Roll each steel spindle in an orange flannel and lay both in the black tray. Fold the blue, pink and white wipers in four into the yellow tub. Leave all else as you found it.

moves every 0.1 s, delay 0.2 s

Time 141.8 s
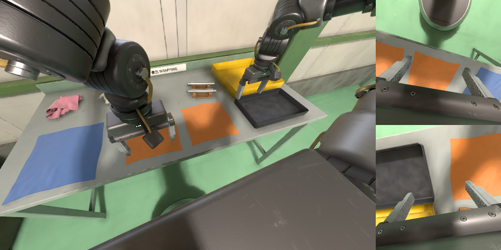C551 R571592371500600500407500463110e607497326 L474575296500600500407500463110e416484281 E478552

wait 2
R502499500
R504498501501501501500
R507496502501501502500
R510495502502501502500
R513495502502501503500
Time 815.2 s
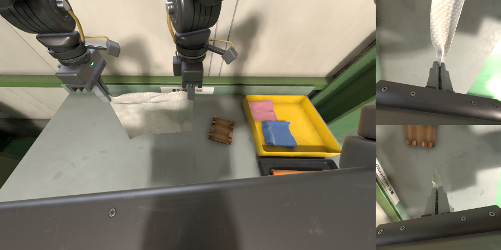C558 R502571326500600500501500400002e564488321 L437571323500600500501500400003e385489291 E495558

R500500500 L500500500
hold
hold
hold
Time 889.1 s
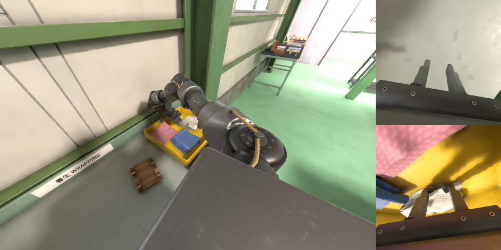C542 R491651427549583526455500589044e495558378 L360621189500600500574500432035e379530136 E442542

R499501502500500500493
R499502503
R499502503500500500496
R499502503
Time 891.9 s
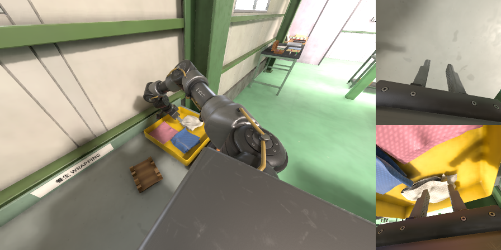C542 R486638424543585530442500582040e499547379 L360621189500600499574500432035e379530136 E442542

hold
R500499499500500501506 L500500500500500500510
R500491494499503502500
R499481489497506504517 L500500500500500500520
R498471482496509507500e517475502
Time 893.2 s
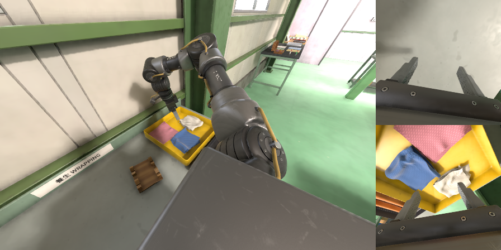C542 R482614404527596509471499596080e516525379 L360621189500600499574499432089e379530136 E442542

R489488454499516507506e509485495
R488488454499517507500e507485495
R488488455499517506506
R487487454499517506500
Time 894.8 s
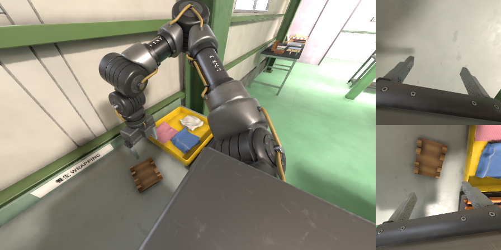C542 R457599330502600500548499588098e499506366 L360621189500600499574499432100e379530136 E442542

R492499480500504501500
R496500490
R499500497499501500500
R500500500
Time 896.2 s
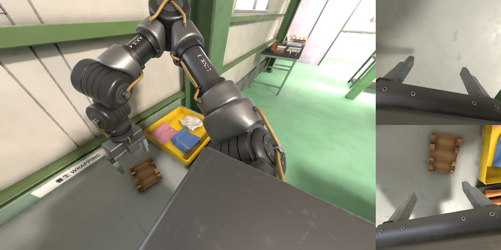C542 R452599317500600500557500582098e488503359 L360621189500600499574499432100e379530136 E442542

done
